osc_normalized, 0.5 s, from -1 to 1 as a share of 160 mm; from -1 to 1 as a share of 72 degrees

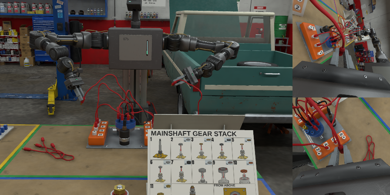R 507 -297 247, 30 47 -83, 91 -40 10, 15. L 409 235 321, 24 -91 -34, -46 -42 78, 15. Base. Camera 2130 -23 697, -96 5 -26, 4 100 2

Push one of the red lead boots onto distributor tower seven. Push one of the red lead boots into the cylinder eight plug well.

[0.165, 0.097, -0.246, 0.172, -0.043, -0.045, 0.99, -0.321, -0.568, -0.448, 0.197, -0.453, -0.158, 1.00, 0.000, 0.000, 0.000]
